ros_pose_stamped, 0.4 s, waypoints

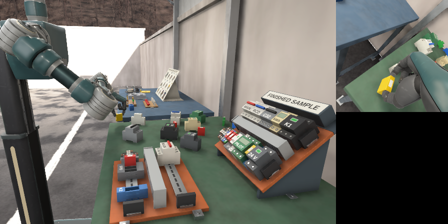R 317 210 70, -1 0 -100, 87 50 0, 19, tips 15 22 124, 15 68 126, 7 44 69, -10 41 61, -21 40 55. Base. Camera 516 -928 390, 7 96 -27, 100 -7 0
pose: {position: {x: 0.3165, y: 0.2101, z: 0.0701}, orientation: {x: -0.500, y: -0.866, z: -0.001, w: 0.003}}
gripper: {position: 0.0187}
thumb: {thumb_x: 0.0149, thumb_y: 0.0220, thumb_z: 0.1243}
index: {index_x: 0.0151, index_y: 0.0675, index_z: 0.1256}
middle: {middle_x: 0.0066, middle_y: 0.0440, middle_z: 0.0693}
ring: {ring_x: -0.0097, ring_y: 0.0407, ring_z: 0.0611}
little: {little_x: -0.0207, little_y: 0.0399, little_z: 0.0549}
base: {forward: 0.0000, left: 0.0000, turn_left: 0.000}

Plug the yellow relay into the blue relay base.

pose: {position: {x: 0.3386, y: 0.1677, z: 0.1218}, orientation: {x: -0.511, y: -0.860, z: 0.001, w: 0.003}}
gripper: {position: 0.0038}
thumb: {thumb_x: 0.0160, thumb_y: 0.0398, thumb_z: 0.1203}
index: {index_x: 0.0174, index_y: 0.0506, index_z: 0.1212}
middle: {middle_x: 0.0066, middle_y: 0.0440, middle_z: 0.0649}
ring: {ring_x: -0.0097, ring_y: 0.0411, ring_z: 0.0578}
little: {little_x: -0.0207, little_y: 0.0399, little_z: 0.0527}
base: {forward: -0.0001, left: 0.0000, turn_left: 0.000}
